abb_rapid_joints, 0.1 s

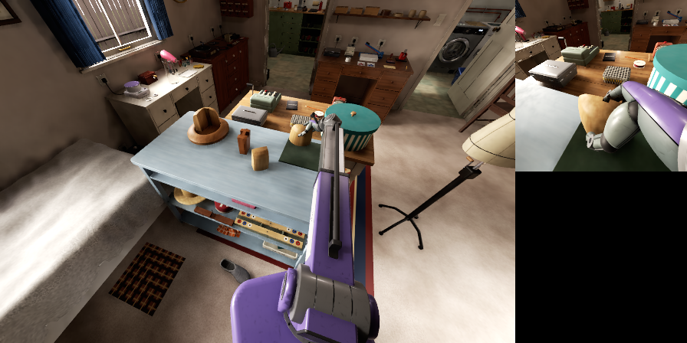R joints 29 88 269 38 -56 3, 859 -280 95, 23 61 -76, 87 -47 -11, 52, tips 15 14 122, 21 81 123, 4 81 123, -12 81 119, -28 82 106. Torso joints 626. Base. Head -12 49. Camera 33 154 754, 65 -13 -75, -20 -98 0
MoveAbsJ [28.6,88.0,268.8,38.2,-56.4,3.2], vmax, fine, tool0;
g_MoveTo 52.3;
Set_thumb [15.2,13.7,121.8];
Set_index [21.0,81.1,123.1];
Set_middle [3.8,80.9,122.6];
Set_ring [-12.2,80.7,119.3];
Set_little [-27.9,81.8,106.2];
Set_torso [626.4];
Set_base [0.0,0.0,0.0];
Set_head [-11.5,48.6];

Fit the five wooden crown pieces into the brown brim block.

g_MoveTo 44.7;
Set_thumb [15.2,17.7,121.8];
Set_index [21.0,77.1,123.1];
Set_middle [3.8,75.9,122.6];
Set_ring [-12.2,75.7,119.3];
Set_little [-26.9,81.8,106.2];
Set_base [0.0,-0.1,0.0];
